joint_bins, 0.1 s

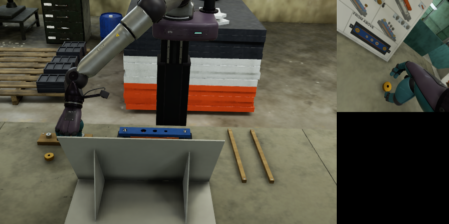R joints 17 89 -43 56 -74 -42 90, 645 -348 50, 0 0 -100, 99 -10 0, 48, tips 15 15 124, 24 78 125, 7 78 125, -10 40 67, -22 39 59. Torso joints 862. Base. Camera 1648 -75 771, -87 3 -49, 1 100 4

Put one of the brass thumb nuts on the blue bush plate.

129 130 128 126 129 128 127 122 128 131 128 128 127 128 128 127 128 128 128 128 128 128 128 128 128 128 128
